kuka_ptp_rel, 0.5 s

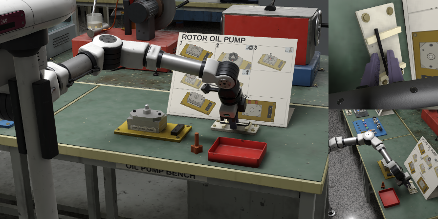R joints -2 97 104 78 110 76 2, 838 -337 881, 49 6 -87, 86 10 49, 15. Torso joints 626. Base. Camera -720 -910 1552, 83 44 -35, 46 -89 -2

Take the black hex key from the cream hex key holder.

PTP_REL {A1 -0.51, A2 0.98, A3 -0.60, A4 1.63, A5 -0.51, A6 0.94, A7 -0.66}
GRIP(0.0)
